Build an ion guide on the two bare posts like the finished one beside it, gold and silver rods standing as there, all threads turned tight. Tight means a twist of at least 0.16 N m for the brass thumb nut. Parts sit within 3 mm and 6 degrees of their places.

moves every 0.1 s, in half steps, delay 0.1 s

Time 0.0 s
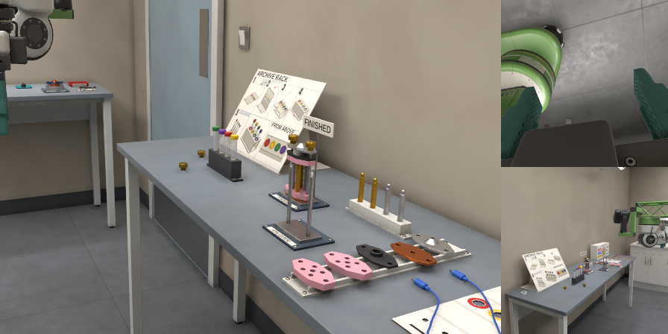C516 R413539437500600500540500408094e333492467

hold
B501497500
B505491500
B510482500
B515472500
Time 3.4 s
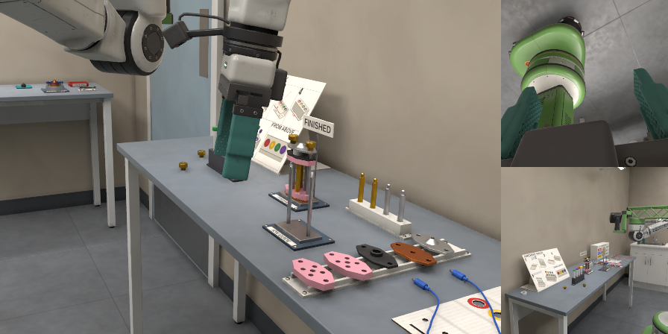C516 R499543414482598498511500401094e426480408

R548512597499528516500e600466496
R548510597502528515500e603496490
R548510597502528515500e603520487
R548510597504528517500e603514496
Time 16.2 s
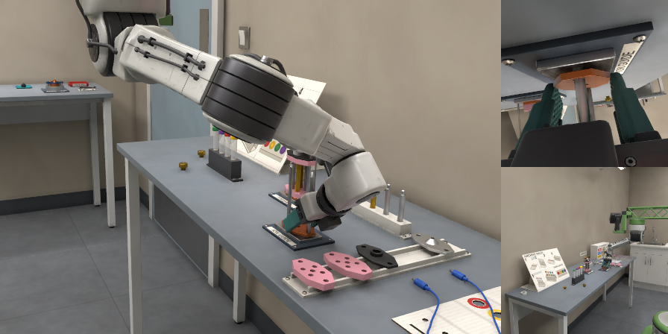C516 R530604514464564568412500452050e501524419

hold
hold
hold
hold
R505480488
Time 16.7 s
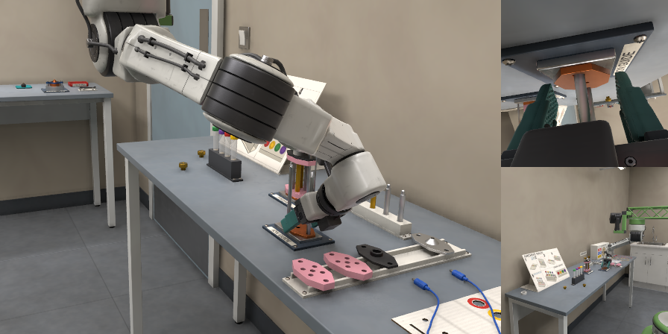C516 R530604514464564567412500452060e501524419

R513462474
R524448452
R530444433e476466481
R527446416
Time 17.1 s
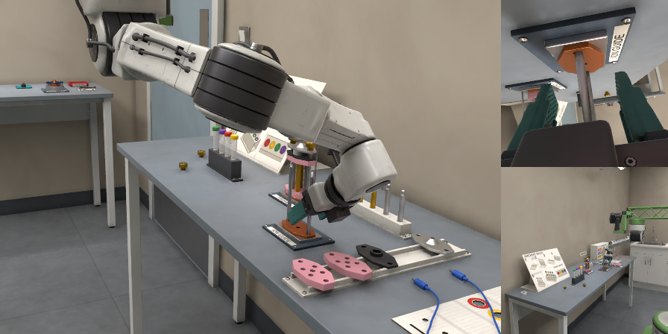C516 R535594505464565567412501453060e497518416

R518456408501500501503
R505474402
R492490398500500500500
R483500396e448492475
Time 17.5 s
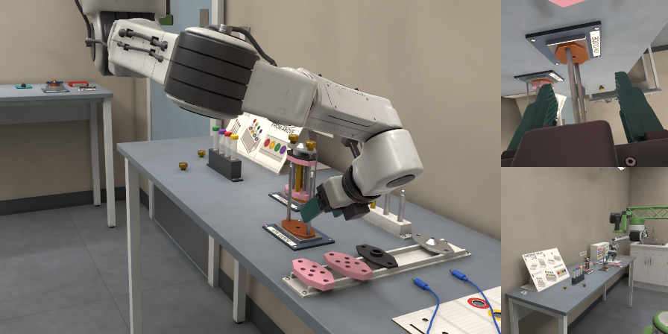C516 R536588485464564568412501453062e487515410

R479504398e454494480
R479506403e458494481
R483510415
R488520441
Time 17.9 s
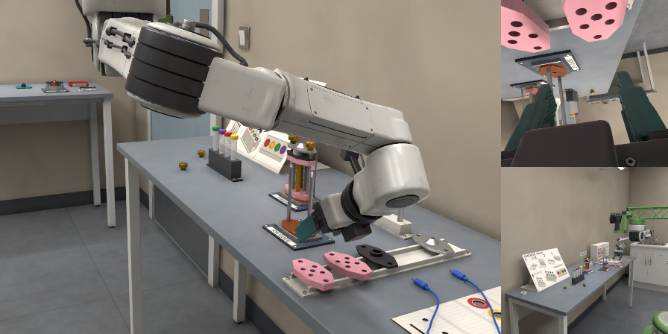C516 R533589464464564568412501453063e478514406

R494532471
R498530490
R500518497
R500508500
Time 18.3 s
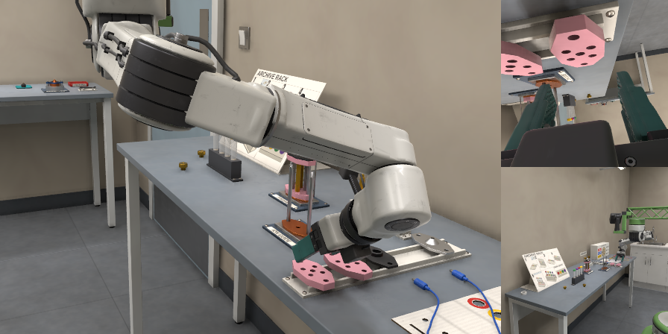C516 R532594460464564568412501453063e478518406

hold
hold
hold
R500516500500502500500
R500530500
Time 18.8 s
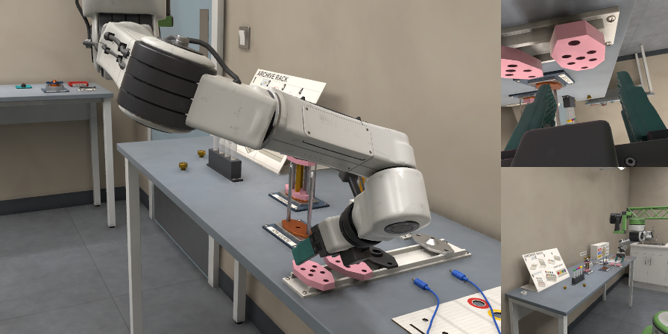C516 R532595460464564568412501453063e478519406

R500536500
R500532500500500500460
R500522500500500500460
R500510500500500500460
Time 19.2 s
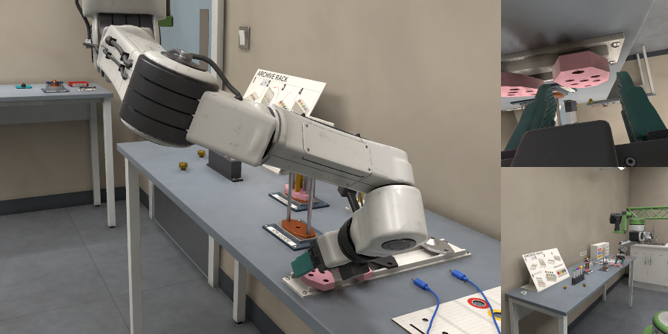C516 R532602460464564568412500453063e479524407

hold
hold
R500500500500500500460
R500500500500500500490
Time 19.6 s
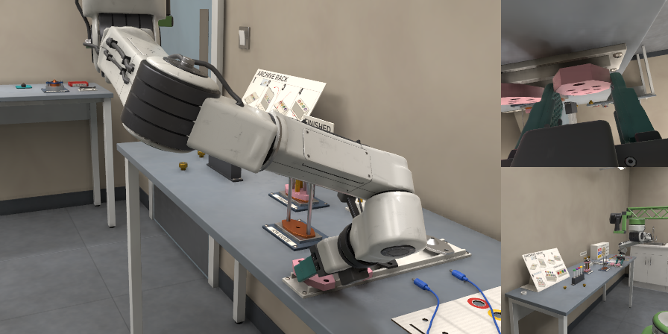C516 R532603460464564568412500453050e479524407

R500500500499500499490
R500500500500500500490
hold
hold
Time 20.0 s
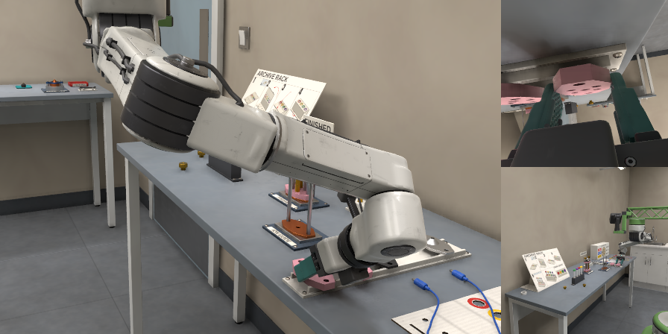C516 R532603460464564568412500453050e479524407

hold
hold
R499474501e500472497
R499444501e493456493
R500412500e487440491
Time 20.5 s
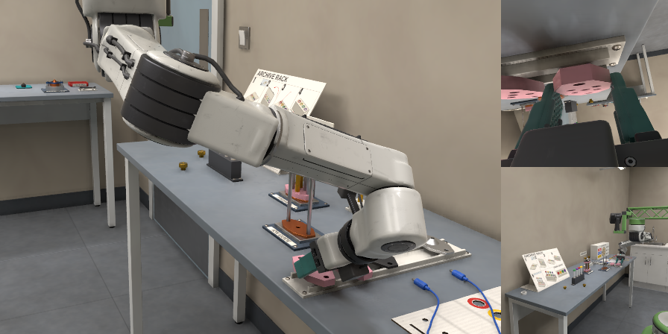C516 R532598460465564568412501453050e478519406

R500396503500500500500
R500388518
R498394538
R499414564
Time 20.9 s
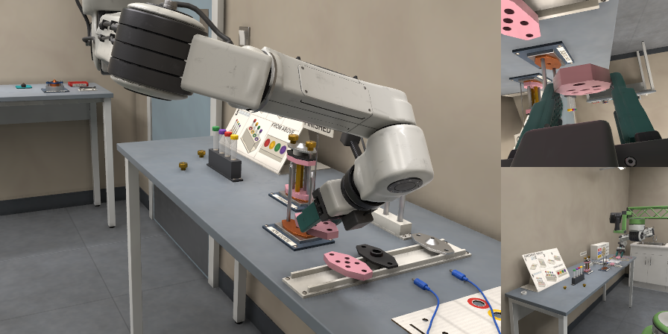C516 R532576464465565568411501454050e475506405

R499436585e518454510
R499458603
R498474611
R498484613
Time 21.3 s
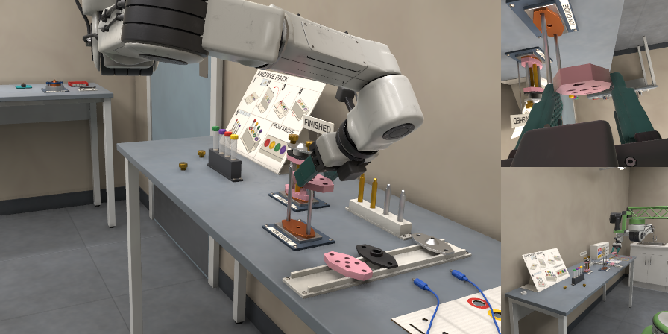C516 R531566485464565567412500453050e481499408

R499488612e551486524
R499488609
R500490602
R500502578
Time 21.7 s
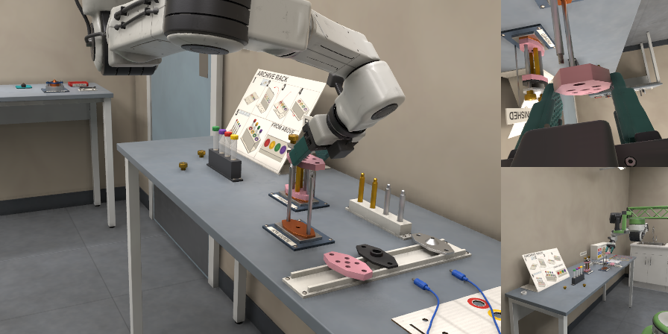C516 R530564508464565568412500453050e492496414

R501514550
R500520524
R500516506
R500510500
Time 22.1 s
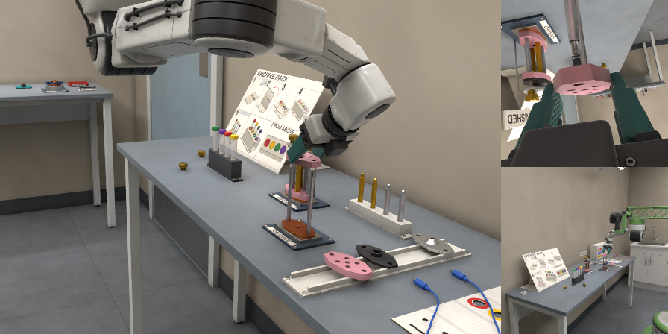C516 R530567514465564568412500453050e497498416

hold
hold
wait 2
R499502499
R499506499
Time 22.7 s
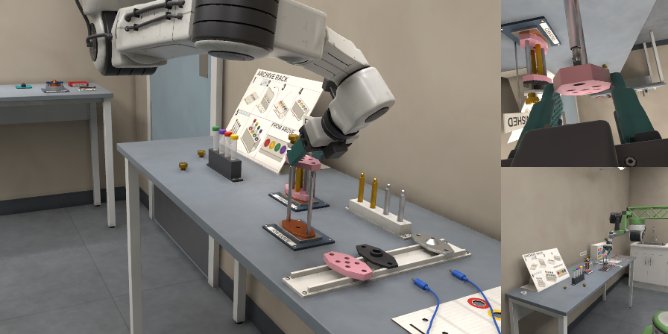C516 R530568514465564568412501453050e497498416

R500510500
R500510500
R500510500
R499510499e503498503
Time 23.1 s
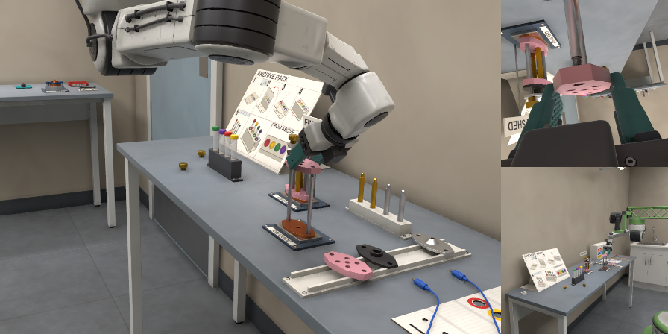C516 R530570514465564568412501453050e497500416

R500512500
R500510500
R500508500
hold
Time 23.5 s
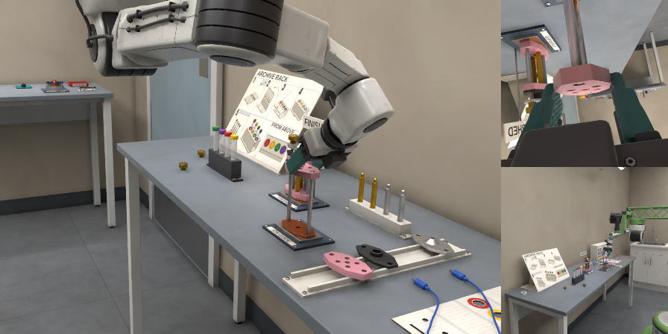C516 R530572514465564568412501453050e498500417

R500502500
hold
hold
R500518500
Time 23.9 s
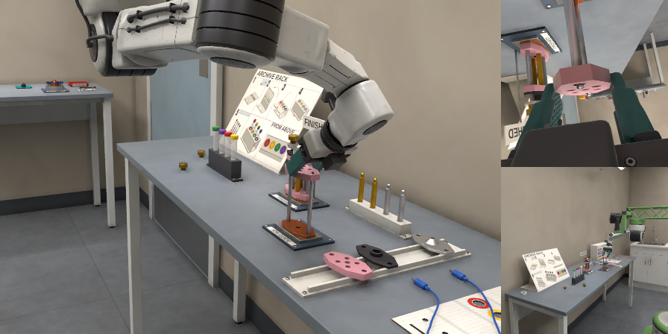C516 R530573514465564568411501453050e498501417

R500540500
R500554500
R500558500
R500558500
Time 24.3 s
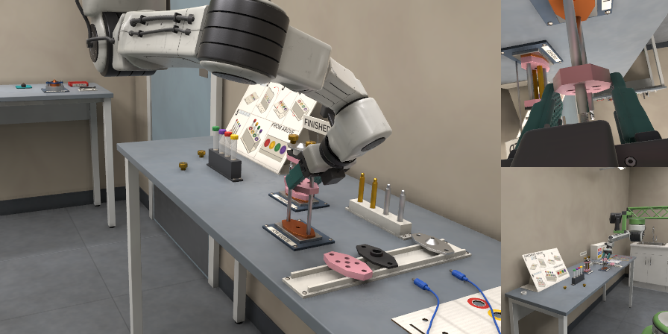C516 R530583514465564568412500453050e500507417

R500558500
R500558500
R500556500e512532511
R500546500e510524509
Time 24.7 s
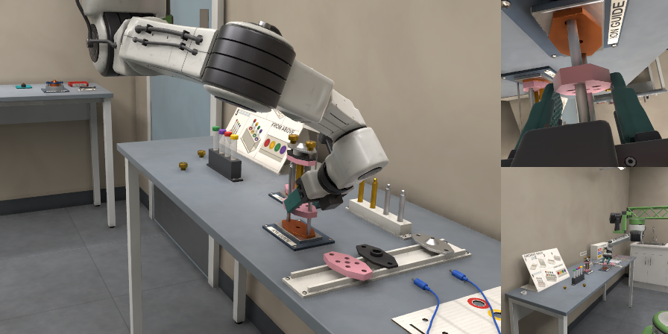C516 R530596514465564568412500453050e502515419

R500536500e509518508
R500524500
R500514500
hold
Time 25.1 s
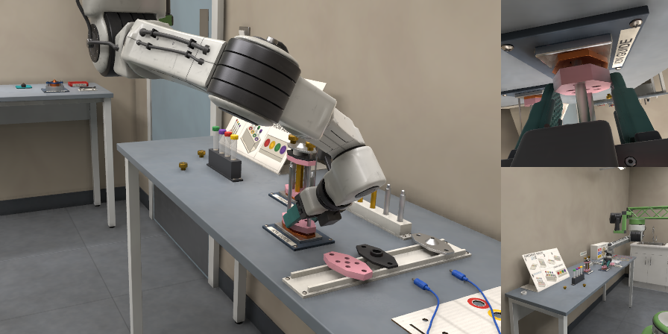C516 R530602514465564568412501453050e503518420

R500502500
hold
hold
hold
R500498500500500500510
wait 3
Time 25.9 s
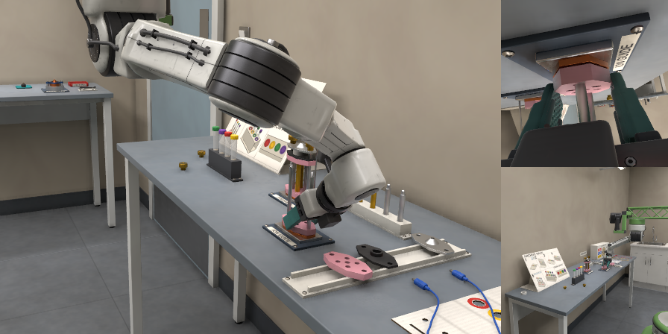C516 R530602514465565568411500453051e503519420

hold
hold
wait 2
R500478500
R500450500
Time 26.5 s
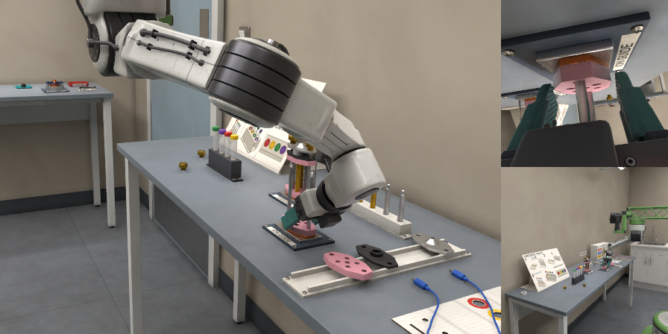C516 R530602514465564568411500453060e503518419

R499422499
R499406499
R500400500e484436491
R500404500e484438494
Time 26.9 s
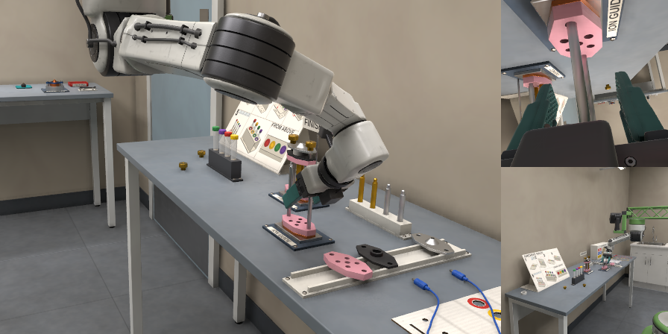C516 R530585514465565568411501454060e500506417

R500424500
R500446500
R499472501
hold
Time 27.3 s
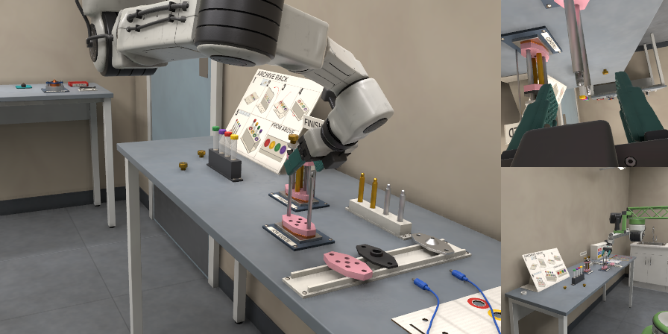C516 R530570514465565568411500454060e497499416

hold
hold
B500503500
B499513500
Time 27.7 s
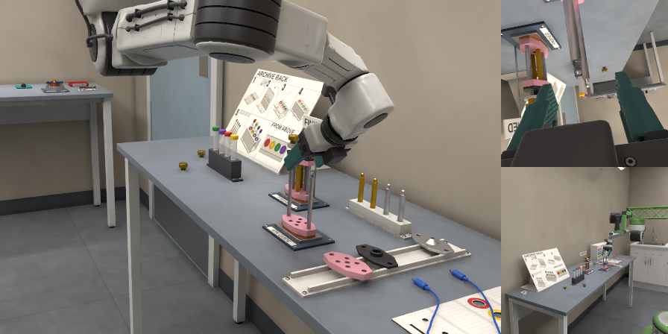C516 R530570514465564568411500453060e497499417

B498527500
R499498501 B498539500
B497547499
B497550499
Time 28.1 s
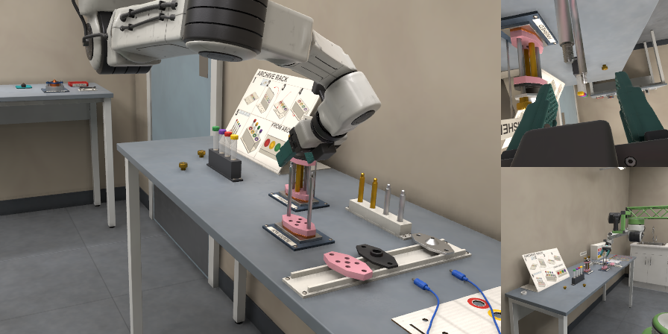C516 R524570526465564568411500453060e490499431

B497550500
B497546500
B497538500
B498526500
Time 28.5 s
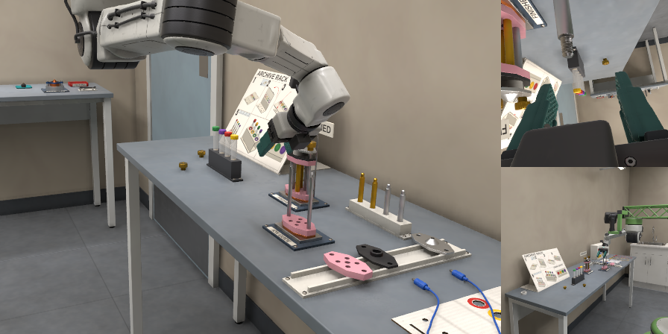C516 R514570545465565568411500454060e481499449

B499512500
hold
hold
hold
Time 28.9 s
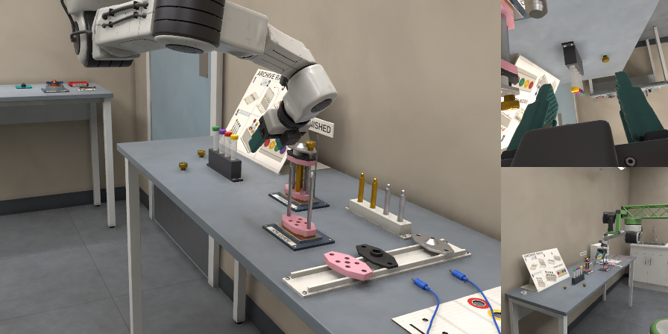C516 R512570549465565568411500454060e479499451

R521500495493500496464
R545500489485500492500
R570502482478500488500
R585504477471500485500
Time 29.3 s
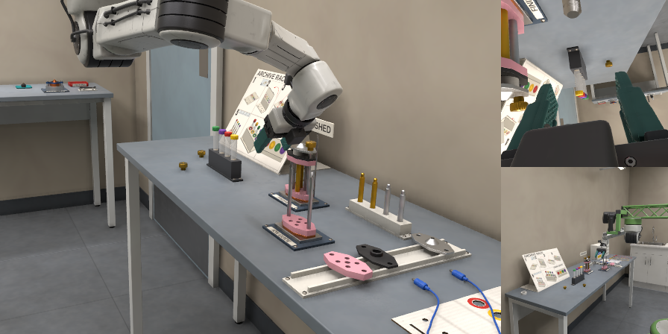C516 R519570548467570563411501453060e483495455

R596504473467500483500e548448554
R598504475467500483500e549450560
R599504473467500483500
R599504473468500482500
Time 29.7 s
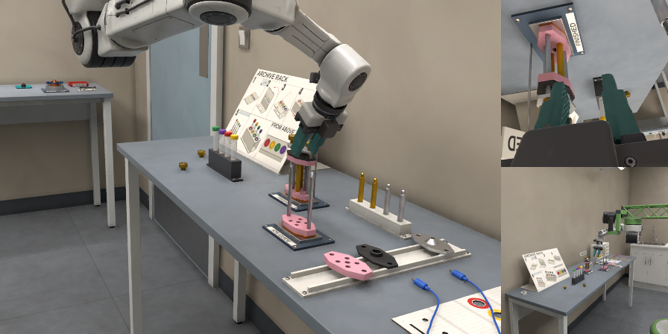C516 R539571542476586545412500453026e493486467

R598504472468500482500
R598502472468500482500
R599500473467500483500
R598502472467502483500e541512553
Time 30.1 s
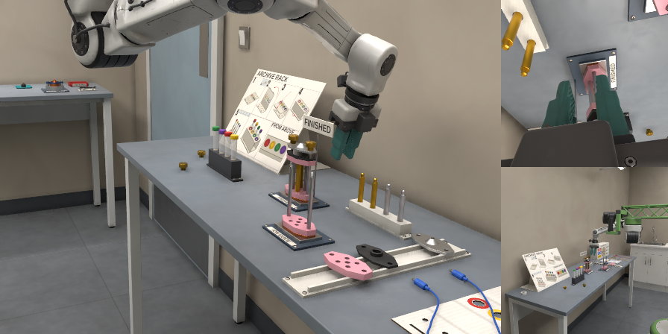C516 R560572537488596524412500453024e502483479

R593504474468502482500e538518550
R584508476472500483500e534512552
R557520484481500488500
R531532490488500495500
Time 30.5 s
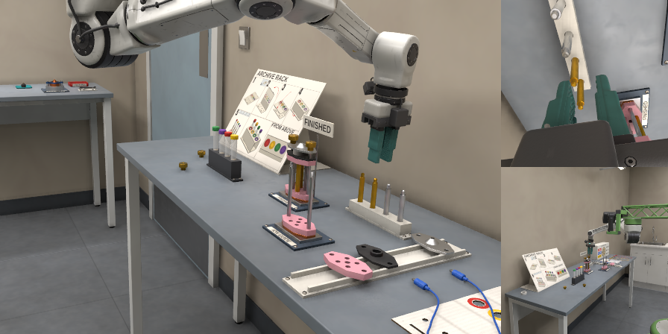C516 R578573532499600503411500453024e509486489

R511532494
R503520500
hold
hold
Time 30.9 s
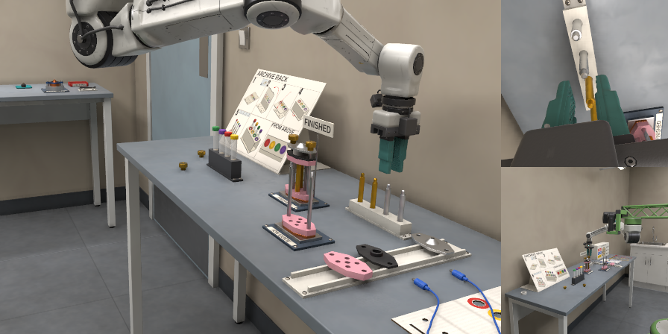C516 R581578531500600500411500454024e511490491

hold
hold
hold
R500516500
R500532500
